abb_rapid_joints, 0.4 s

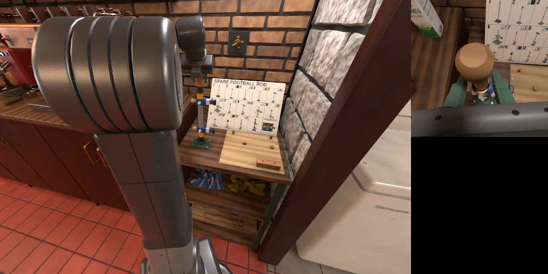R joints 14 10 70 -7 59 10, 561 -216 340, 62 -26 -74, -39 -92 0, 38. Torso joints 281. Base. Camera -85 -28 530, 77 -25 -59, -31 -95 0
MoveAbsJ [14.0,10.3,69.6,-7.1,58.5,10.5], vmax, fine, tool0;
g_MoveTo 38.2;
Set_torso [280.5];
Set_base [0.0,0.0,0.0];

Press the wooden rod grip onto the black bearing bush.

MoveAbsJ [12.2,2.1,74.7,-8.3,61.8,12.1], vmax, fine, tool0;
g_MoveTo 69.2;
